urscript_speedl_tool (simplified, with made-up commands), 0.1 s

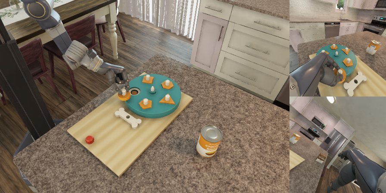R -433 482 397, 54 74 -40, 59 -67 -45, 96, tips 15 -12 123, 21 106 124, 4 106 125, -13 107 122, -28 104 102. L -89 624 656, 36 75 -56, -84 -1 -55, 5, tips 15 -31 124, 16 -59 126, 6 -44 66, -9 -40 59, -21 -39 53. Base. Camera 720, 0 71 70, 100 0 0

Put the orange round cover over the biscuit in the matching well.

right: speedl(in_tool([0.000, 0.000, 0.000, 0.00, 0.00, 0.00]), a=5)
right: rq_move(0)
right: set_thumb([0.000, 0.000, 0.000])
right: set_index([0.000, 0.000, 0.000])
right: set_middle([0.000, 0.000, 0.000])
right: set_ring([0.000, 0.000, 0.000])
right: set_little([0.000, 0.000, 0.000])
left: speedl(in_tool([-0.055, -0.148, -0.021, 0.04, 0.04, -0.03]), a=5)
left: rq_move(255)
left: set_thumb([0.000, 0.000, 0.000])
left: set_index([0.000, 0.000, 0.000])
left: set_middle([0.000, 0.000, 0.000])
left: set_ring([0.000, 0.000, 0.000])
left: set_little([-0.004, -0.011, -0.012])
set_base([0.000, 0.000, 0.00])
